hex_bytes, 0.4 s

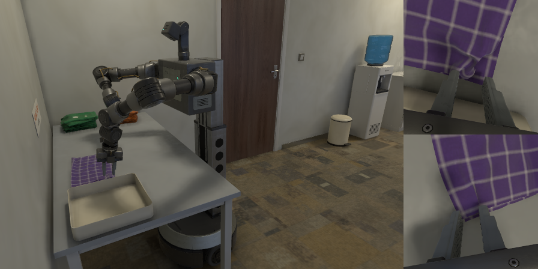R -580 625 1471, -33 86 -38, -82 -47 -34, 22. L -452 610 1123, -20 98 7, 89 15 43, 31. Base. Camera 1454, -1 36 93, 100 2 0

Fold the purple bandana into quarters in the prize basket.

8067DD768813800803CBC8177FF75980480E7FEB85800800800
